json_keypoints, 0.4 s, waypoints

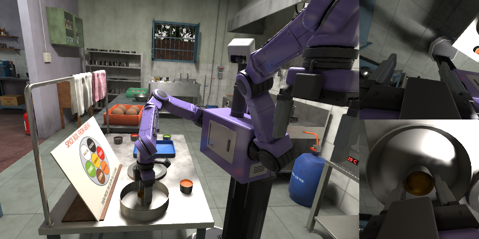R 484 0 45, 0 0 -100, 1 -100 0, 61. L 340 479 453, 0 0 -100, 0 -100 0, 94. Base. Camera 684 663 573, -43 -86 -28, -90 44 6
{"right": {"points": [483.6, 0.6, 165.2, 483.4, 40.9, 45.1, 484.0, -40.5, 45.3]}, "left": {"points": [339.7, 478.7, 573.1, 339.8, 421.8, 453.1, 339.8, 535.8, 453.1]}, "base": [0.0, 0.0, 0.000]}

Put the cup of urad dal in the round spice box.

{"right": {"points": [483.9, 0.7, 170.9, 483.6, 48.6, 50.7, 484.3, -47.9, 51.0]}, "left": {"points": [339.8, 478.8, 573.1, 339.9, 421.8, 453.1, 339.9, 535.8, 453.1]}}
